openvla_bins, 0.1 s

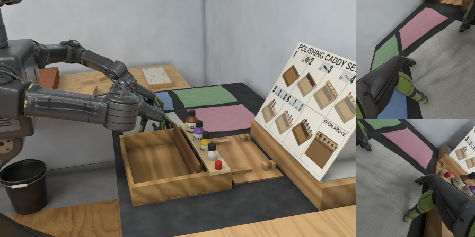R -84 59 1364, 4 90 44, 98 -13 18, 96, tips 15 -13 123, 24 106 124, 6 106 125, -10 41 66, -21 39 60. L -127 -16 1547, 6 94 34, -98 12 -17, 96, tips 15 12 123, 24 -106 124, 6 -106 125, -10 -40 66, -22 -39 60. Base. Camera 591, -5 -92 -39

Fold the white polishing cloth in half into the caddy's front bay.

128 128 128 128 128 128 255 128 128 128 128 128 128 128 128 128 128 128 128 128 128 128 128 129 128 128 128 128 255 128 128 128 128 128 128 128 128 128 128 128 128 128 128 128 128 128 128
